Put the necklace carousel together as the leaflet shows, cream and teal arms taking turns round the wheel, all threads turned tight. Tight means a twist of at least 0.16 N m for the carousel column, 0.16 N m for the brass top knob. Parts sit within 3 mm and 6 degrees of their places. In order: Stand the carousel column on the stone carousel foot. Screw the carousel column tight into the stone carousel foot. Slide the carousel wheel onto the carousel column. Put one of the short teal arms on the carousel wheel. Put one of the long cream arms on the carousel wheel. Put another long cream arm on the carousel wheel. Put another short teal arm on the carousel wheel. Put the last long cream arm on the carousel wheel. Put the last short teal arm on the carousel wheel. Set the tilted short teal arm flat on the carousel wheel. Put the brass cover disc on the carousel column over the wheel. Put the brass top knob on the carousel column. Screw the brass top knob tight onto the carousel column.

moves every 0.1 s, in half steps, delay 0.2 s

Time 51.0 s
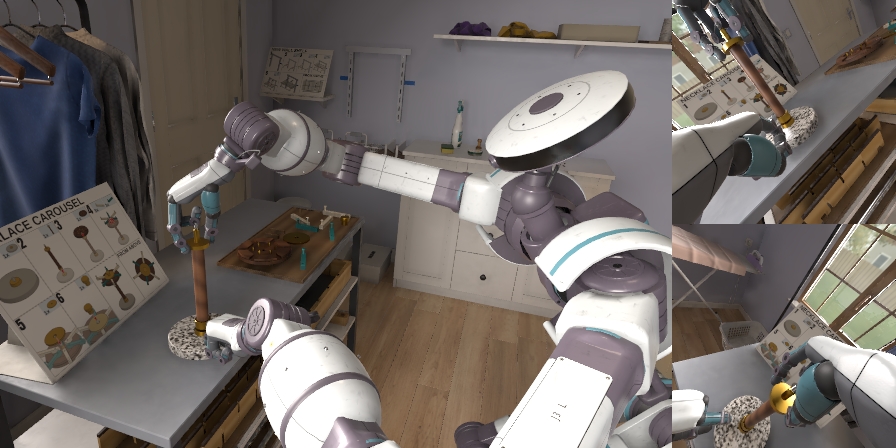C522 R438605477500600500402500480013t500534653i543579655m509555587e514587579 L456661450480597516576526440000t545404617i540364650m507451581e541617323

Rt515508498i490493497
Rt516509498i489492497
Rt516510498i490491498
Rt514512498i491490498
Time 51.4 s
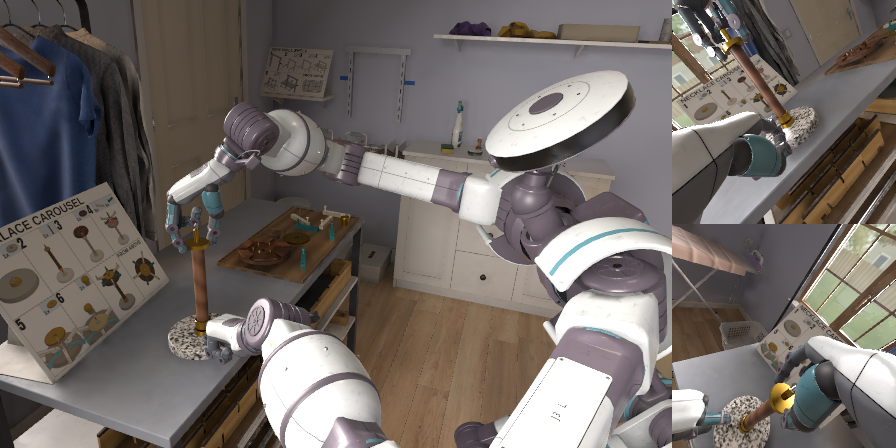C522 R438605477500600500402500480020t506529653i537584655m509555587e514587579 L456661450480597516576526440000t545404617i540364650m507451581e541617323

Rt512514497
Rt505500500i496502500
R498502498t502497500i498504500
Rt501496500i500505500 Li499511504
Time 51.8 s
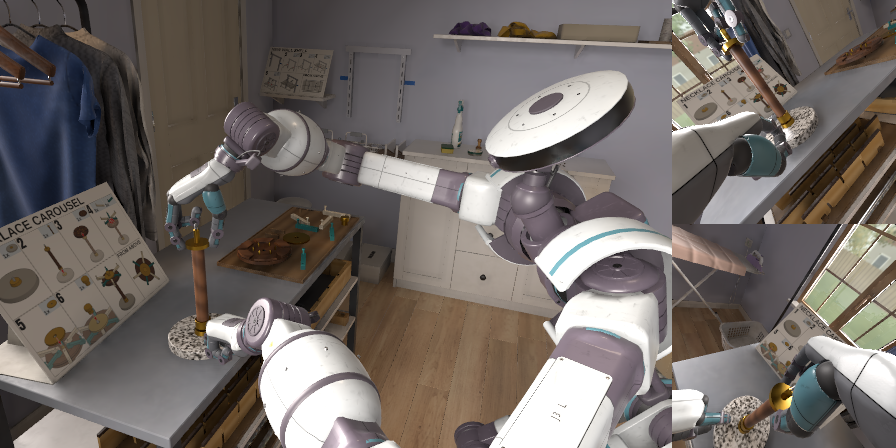C522 R438605477500600500402500480026t520525654i523588655m509555587e514587579 L456661450480597516576526440000t545404617i540364650m507451581e541617323

Rt496497499i505503499
Rt486501500i513499500
Rt479506500i520494500
Rt480510500i519490500
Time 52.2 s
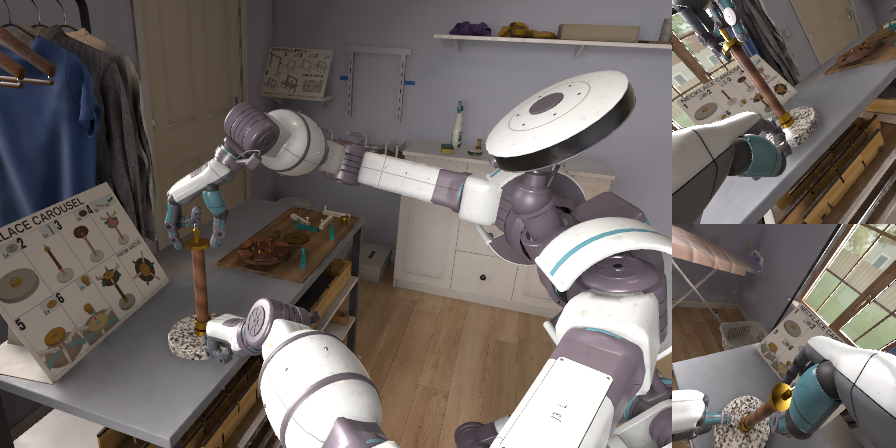C522 R438605477500600500402500480032t519522653i526592654m509555587e514587579 L456661450480597516576526440000t545404617i540364650m507451581e541617323

Rt489511499i510490499
Rt501512500i500489499
Rt508514500i493487498
Rt510513500i493488498
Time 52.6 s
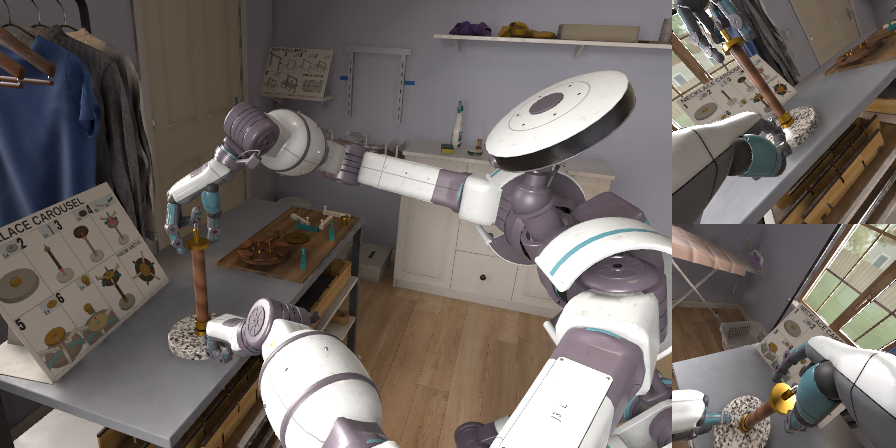C522 R438605477500600500402500480016t497532653i546582654m509555587e514587579 L456661450480597516576526440000t545404617i540364650m507451581e541617323

Rt511509500i494491498 Li500511503
Rt512508500i493492497
Rt514507499i492493497
Rt515508499i490493497
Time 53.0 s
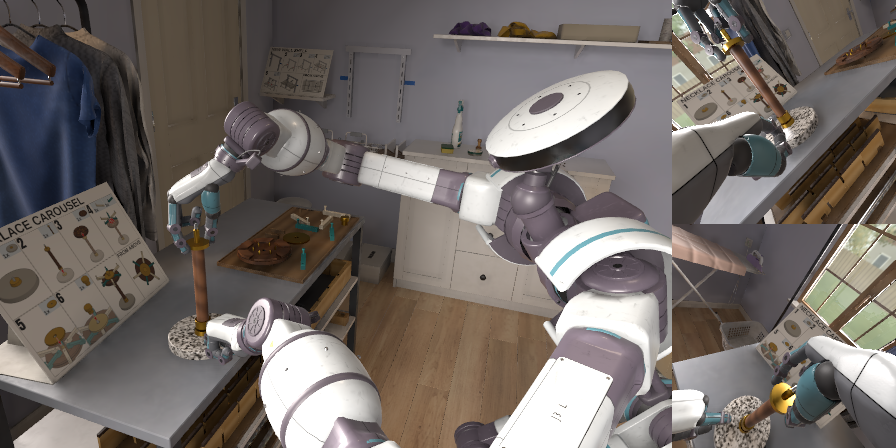C522 R438604477500600500402500480013t500534653i543579655m509555587e514587579 L456661450480597516576526440000t545404617i540364650m507451581e541617323

Rt516508498i490492497
Rt516510498i490491497
Rt515512497i491490497
Rt513513497i492489497
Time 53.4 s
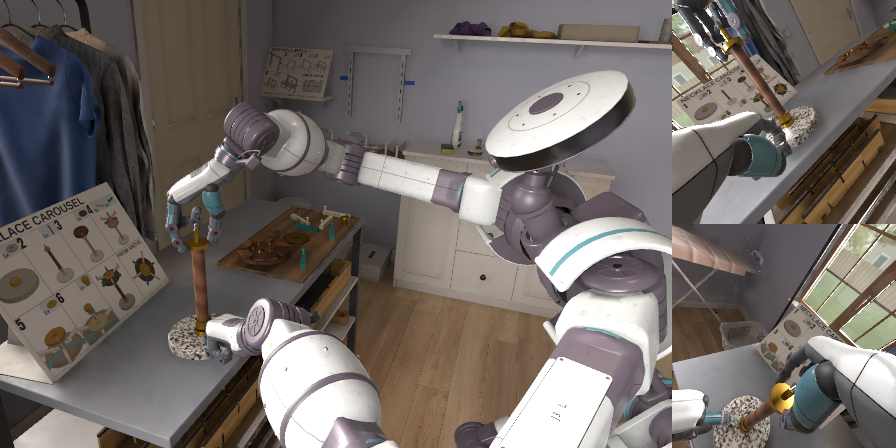C522 R438605477500600500402500480023t510527654i533585655m509555587e514588579 L456661450480597516576526440000t545404617i540364649m507451581e541617323

Rt510514497
Rt503498500i497503500
Rt501496500i499506501
Rt498496499i502505500
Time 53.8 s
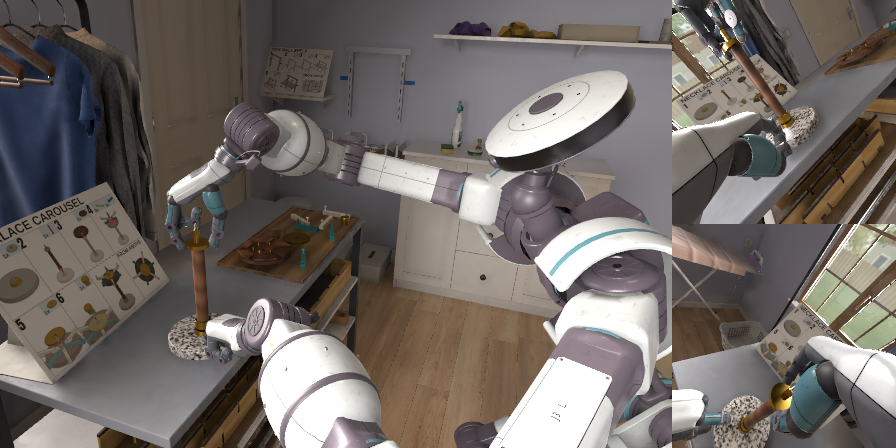C522 R438605477500600500402500480026t521525653i522588654m509555587e514588579 L456661450480597516576526440000t545404617i540364649m507451581e541617323

Rt490499500i510502500
Rt481504500i518496500
Rt478509500i520491500
Rt485511500i514490500
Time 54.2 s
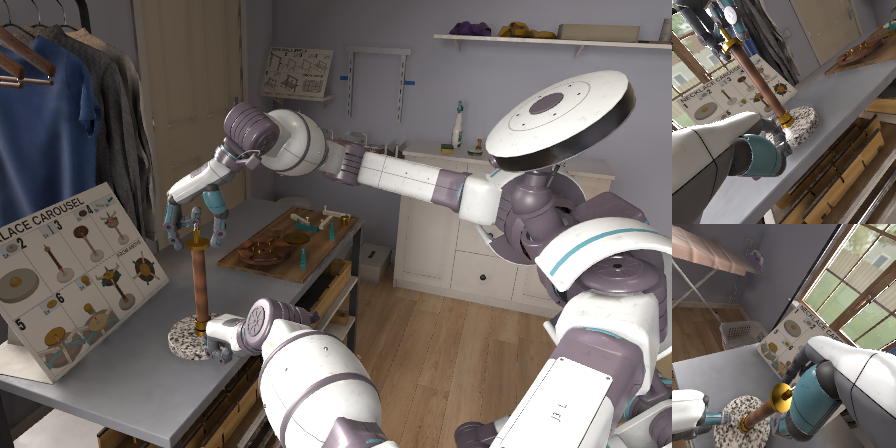C522 R438605477500600500402500480032t515521653i529592655m509555587e514587579 L456661450480597516576525440000t545404617i540364649m507451581e541617323

Rt496512500i504489499
Rt506514500i496488498
Rt510514500i493487497
Rt512509500i494491498
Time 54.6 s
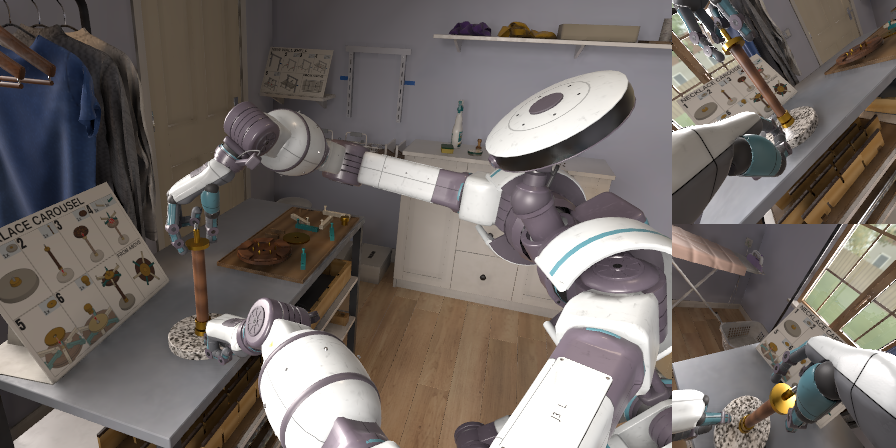C522 R438605477500600500402500480014t497533653i545580655m509555587e514587579 L456661450480597516576525440000t545404617i540364649m507451581e541617323

Rt512508500i493492498
Rt513507500i492492498
Rt514508499i491493497 Li499511504
Rt515508499i490493497
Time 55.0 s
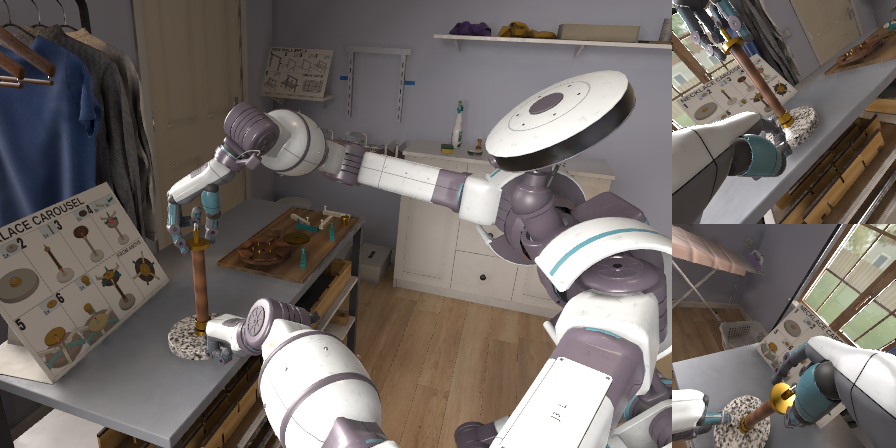C522 R438605477500600500402500480015t501533654i542580655m509555587e514588579 L456661450480597516576525440000t545404617i540364649m507451581e541617323

Rt516510498i490492497
Rt516511497i490491497
Rt515512497i492489497
Ri495488497
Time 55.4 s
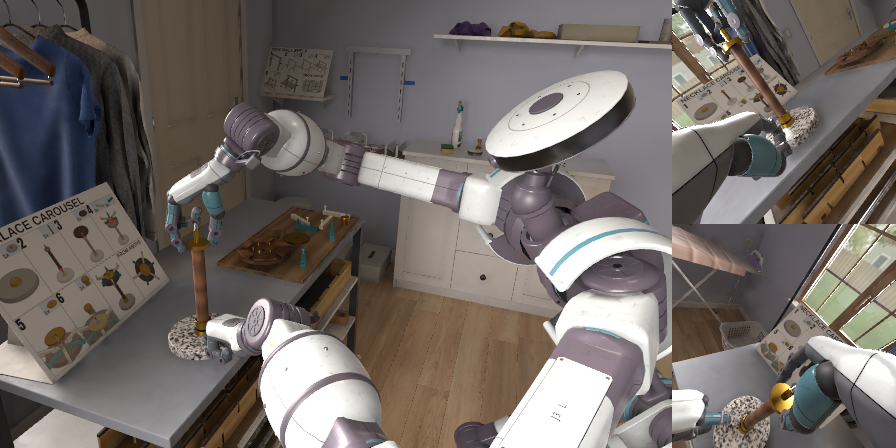C522 R438605477500600500402500480024t512527654i531586655m509555587e514588579 L456661450480597516576526440000t545404617i540364650m507451581e541617323

Rt504499499i496502500
Rt501497499i498505500
Rt500496500i500505500
Rt494498500i507503500 Li500511504
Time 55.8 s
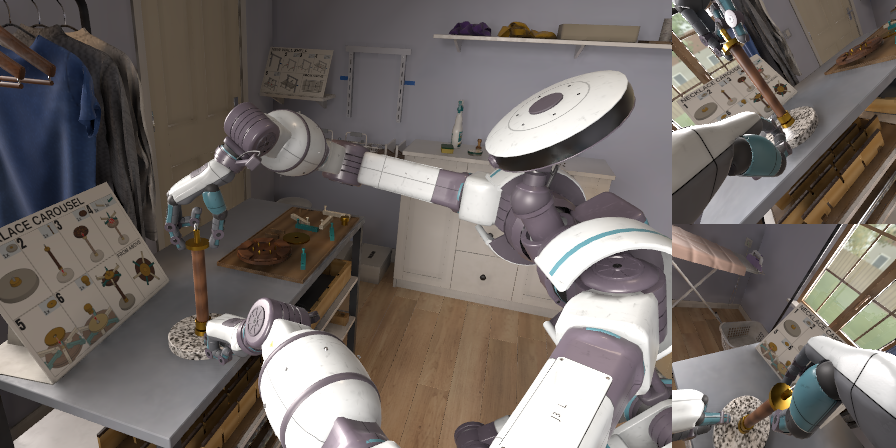C522 R438605477500600500402500480028t521524653i522589655m509555587e514588579 L456661450480597516576526440000t545404617i540364650m507451581e541617323

Rt485502500i515498500
Rt479508500i521493500
Rt481510500i518490500
Rt491511500i508490500
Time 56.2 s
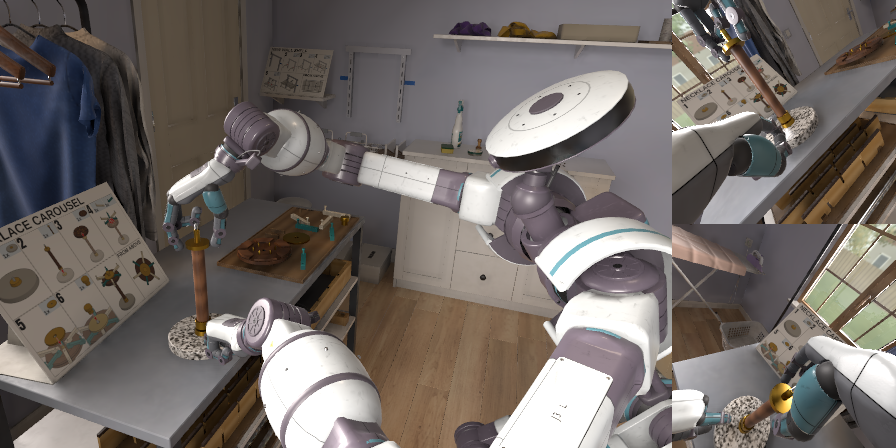C522 R438605477500600500402500480030t510523653i534591655m509555587e514587579 L456661450480597516576526440000t545404617i540364650m507451581e541617323

Rt503513500i498488499 Li500510503
Rt509515500i492487497
Rt512509501
Rt512508500i494491497
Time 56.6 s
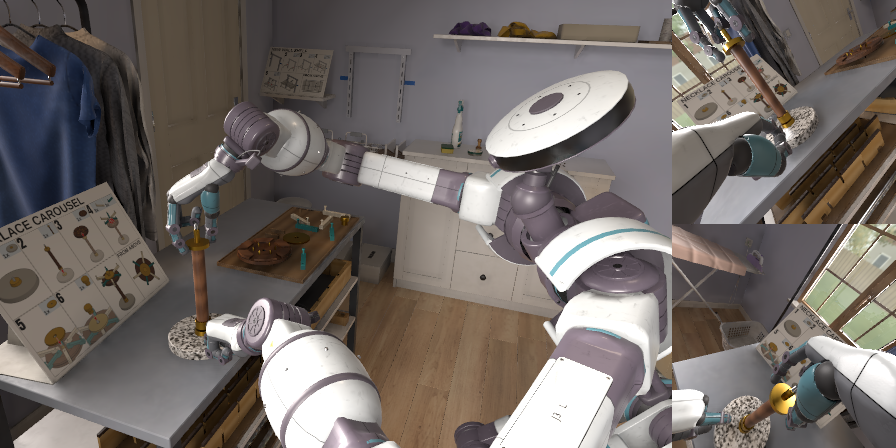C522 R438605477500600500402500480012t498534653i545579655m509555587e514587579 L456661450480597516576526440000t545404617i540364650m507451581e541617323

Rt513508500i493492498
Rt513508499i491493497
Rt515508499i490493497
Rt516509498i490492497 Li499510503
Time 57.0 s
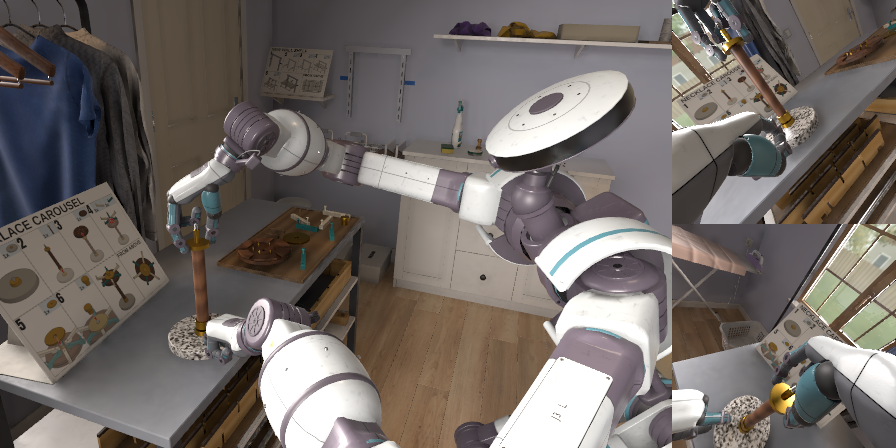C522 R438605477500600500402500480016t502532654i541581655m509555587e514587579 L456661450480597516576526440000t545404617i540364650m507451581e541617323

Rt516510497i490491497
Rt515512497i491490497
Rt513513497i493489497
Rt505500500i495502500
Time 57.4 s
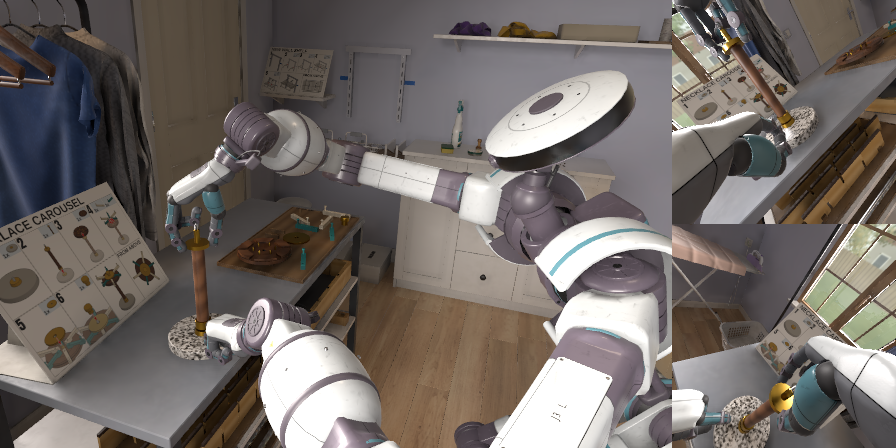C522 R438605477500600500402500480025t514526653i529587655m509555587e514588579 L456661450480597516576526440000t545404617i540364649m507451581e541617323

Rt502498499i498504500
Rt501496500i500505500
Rt497497500i504503500
Rt488500500i511500500
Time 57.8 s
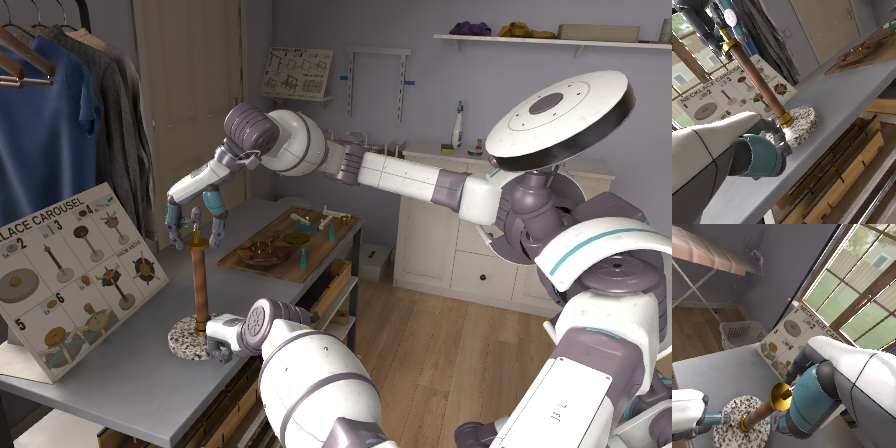C522 R438605477500600500402500480029t521523653i522590655m509555587e514587579 L456661450480597516576526440000t545404617i540364649m507451581e541617323

Rt480506500i519495500
Rt479510500i520491500
Rt487511500i512490500 Li500511504
Rt499512500i502489499
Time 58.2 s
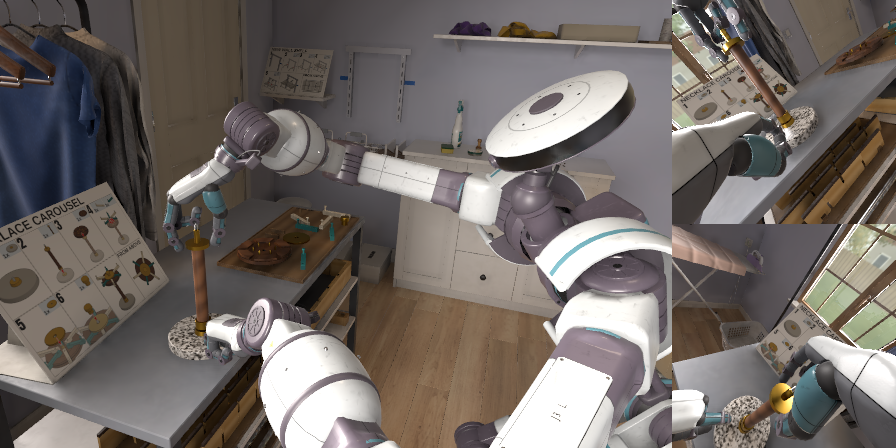C522 R438605477500600500402500480028t505524653i538590655m509555587e514587579 L456661450480597516576525440000t545404617i540364649m507451581e541617323

Rt508514500i495487498
Rt510514499i493487497
Rt511509500i493491498
Rt512508500i493492498
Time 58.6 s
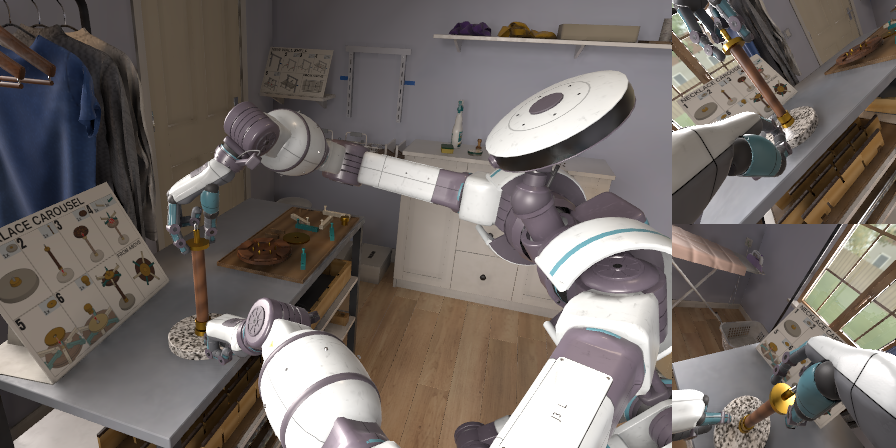C522 R438605477500600500402500480012t499535653i545579654m509555587e514587579 L456661450480597516576526440000t545404617i540364650m507451581e541617323

Rt514507500i492493498
Rt515508499i491493497
Rt516508499i490493497
Rt516510498i489492497
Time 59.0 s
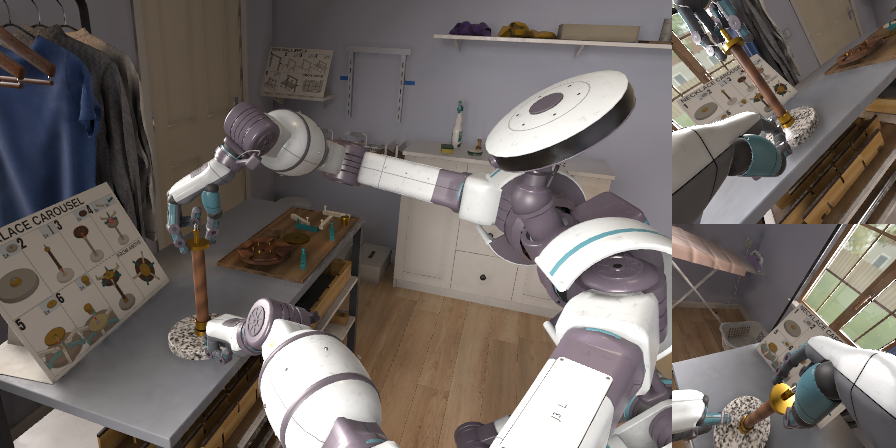C522 R438605477500600500402500480017t503531654i540582655m509555587e514588579 L456661450480597516576526440000t545404617i540364650m507451581e541617323

Rt515511497i490490497
Rt514513497i492489497
Rt511514497
Rt504499499i497503500
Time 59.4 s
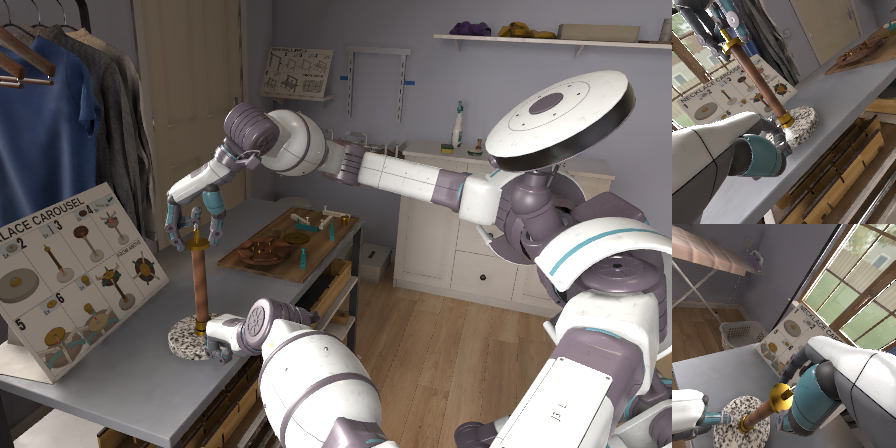C522 R438605477500600500402500480025t516525654i526587655m509555587e514588579 L456661450480597516576526440000t545404617i540364650m507451581e541617323

Rt501496499i499506500
Rt499496500i501505500
Rt492498500i508502500
R496504501t483503500i517497500
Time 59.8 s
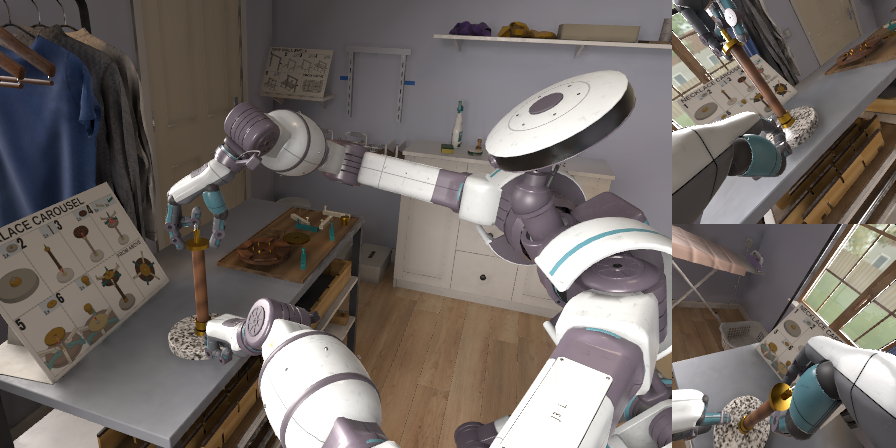C522 R438605477500600500402500480029t521523653i522590655m509555587e514588579 L456661450480597516576526440000t545404617i540364650m507451581e541617323

Rt478509500i520492500
Rt483511500i516490500
Rt494512500i506490499
Rt504513500i497488498 Li499511504
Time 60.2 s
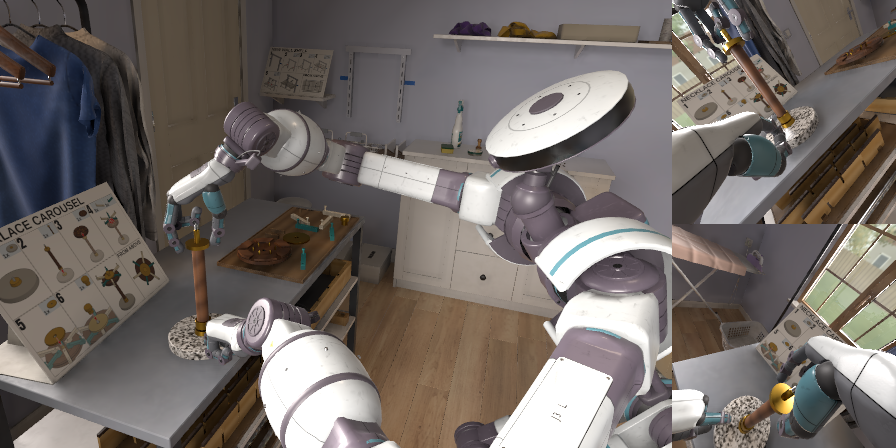C522 R438605477500600500402500480025t501526653i542587655m509555587e514588579 L456661450480597516576526440000t545404617i540364650m507451581e541617323

Rt510514500i493487498
Rt512509500i494490498
Ri494491498
Rt512507500i492492498
